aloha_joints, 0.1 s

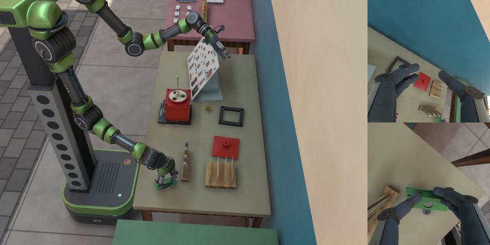R joints 27 6 80 35 -68 100, 513 -383 71, 4 -11 -99, -74 -67 4, 28, tips 0 -22 145, 12 17 144, -12 28 147. L joints 7 26 93 64 -66 98, 760 164 432, 67 -29 -68, 21 -80 56, 38, tips 0 28 146, 12 -27 146, -12 -27 146. Torso joints 752. Base. Camera 666 -1326 1538, -5 67 -74, 100 8 0
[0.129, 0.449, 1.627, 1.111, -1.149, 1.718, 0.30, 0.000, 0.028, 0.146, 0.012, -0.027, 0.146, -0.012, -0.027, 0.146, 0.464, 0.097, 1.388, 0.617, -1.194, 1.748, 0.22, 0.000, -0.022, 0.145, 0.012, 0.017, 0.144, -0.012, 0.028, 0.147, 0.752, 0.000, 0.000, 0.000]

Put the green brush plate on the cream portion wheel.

[0.129, 0.449, 1.627, 1.111, -1.149, 1.718, 0.30, 0.000, 0.028, 0.146, 0.012, -0.027, 0.146, -0.012, -0.028, 0.146, 0.371, 0.021, 1.533, 0.528, -1.275, 1.567, 0.10, 0.000, -0.010, 0.141, 0.012, 0.018, 0.144, -0.012, 0.008, 0.141, 0.752, 0.000, 0.000, 0.000]
